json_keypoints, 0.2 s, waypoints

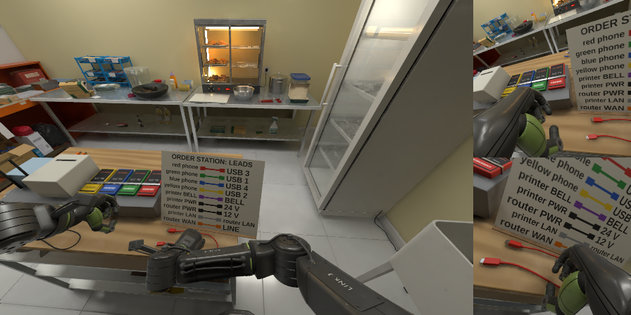R 323 197 28, 4 18 -98, 96 -27 -1, 9, tips 17 30 106, 17 65 108, 6 43 74, -10 40 66, -21 39 60. L 327 374 197, 10 -23 -97, -91 -42 0, 10, tips 18 -30 106, 18 -65 107, 6 -44 74, -10 -40 66, -21 -39 59. Base. Head 4 39. Camera 107 10 630, 78 5 -63, 7 -100 0
{"right": {"points": [318.9, 175.9, 146.1, 309.1, 201.2, 28.3, 337.4, 193.1, 27.9], "thumb": [17.4, 29.6, 106.3], "index": [17.5, 64.6, 108.0], "middle": [6.3, 43.3, 74.3], "ring": [-9.6, 40.3, 66.0], "little": [-21.2, 39.1, 59.9]}, "left": {"points": [314.8, 401.2, 313.6, 313.4, 367.8, 197.4, 340.3, 380.1, 197.3], "thumb": [17.6, -29.6, 106.0], "index": [17.7, -64.9, 107.5], "middle": [6.3, -43.6, 74.5], "ring": [-9.8, -40.4, 66.1], "little": [-21.0, -39.2, 59.4]}, "base": [0.0, 0.0, 0.000], "head": [0.067, 0.680]}

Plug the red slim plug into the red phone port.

{"right": {"points": [324.4, 173.9, 129.0, 314.6, 199.1, 11.1, 342.9, 190.9, 10.7], "thumb": [17.6, 29.4, 107.0], "index": [17.2, 64.5, 108.0], "middle": [6.3, 43.2, 74.2], "ring": [-9.6, 40.4, 66.7], "little": [-20.8, 38.4, 59.4]}, "left": {"points": [314.8, 401.0, 313.7, 313.1, 367.4, 197.6, 340.5, 380.0, 197.5], "thumb": [17.6, -29.5, 106.0], "index": [17.7, -64.9, 107.4], "middle": [6.3, -43.6, 74.6], "ring": [-9.9, -40.6, 66.1], "little": [-21.5, -39.1, 59.1]}, "base": [0.0, 0.1, 0.000]}
